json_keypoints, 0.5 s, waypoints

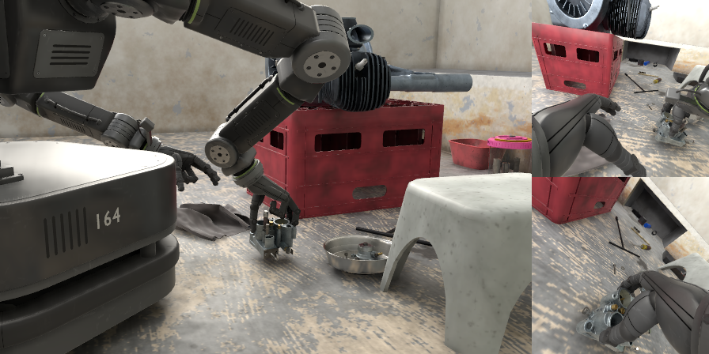R 450 -226 66, 0 0 -100, 71 -71 0, 65, tips 13 1 105, 20 78 105, 5 79 105, -9 35 47, -18 35 42. L 444 -45 136, -15 -73 -67, -98 21 -1, 81, tips 13 11 103, 20 -89 104, 5 -90 105, -8 -34 55, -18 -33 50. Camera -521 -758 409, 85 48 -21, 49 -87 0
{"right": {"points": [449.3, -226.5, 185.6, 419.6, -196.2, 65.5, 479.9, -256.3, 65.6], "thumb": [12.8, 1.1, 104.8], "index": [20.5, 78.3, 105.4], "middle": [5.0, 79.2, 105.3], "ring": [-8.8, 35.4, 46.8], "little": [-18.4, 35.1, 42.4]}, "left": {"points": [462.9, 42.8, 216.3, 395.2, -34.0, 135.9, 493.5, -55.5, 136.7], "thumb": [12.6, 11.1, 103.0], "index": [19.8, -89.0, 103.8], "middle": [5.4, -90.1, 105.0], "ring": [-8.4, -33.9, 55.1], "little": [-17.9, -32.8, 49.9]}}

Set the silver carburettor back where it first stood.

{"right": {"points": [455.1, -244.0, 175.9, 433.1, -216.6, 55.8, 477.9, -270.9, 55.9], "thumb": [14.1, 32.9, 101.8], "index": [19.2, 62.7, 105.7], "middle": [5.1, 62.7, 103.2], "ring": [-9.0, 35.6, 46.6], "little": [-18.0, 35.1, 42.3]}, "left": {"points": [462.8, 42.9, 216.0, 395.2, -33.9, 135.6, 493.5, -55.4, 136.4], "thumb": [12.7, 10.8, 102.8], "middle": [5.4, -90.4, 105.0], "ring": [-8.4, -33.9, 54.8], "little": [-17.4, -32.7, 49.5]}}
